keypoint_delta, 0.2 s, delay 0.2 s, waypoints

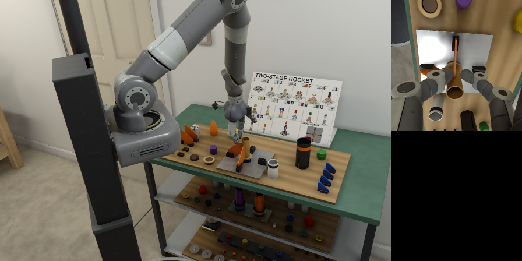R 108 776 1270, 2 100 5, 47 -6 88, 12, tips 0 -19 176, 30 121 160, 0 17 178, -30 124 157. Base. Camera 912, -4 50 87, 100 9 0

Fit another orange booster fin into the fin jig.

R454450531511499499473501497t500501500i500504496m500500500r500500500 B500500500
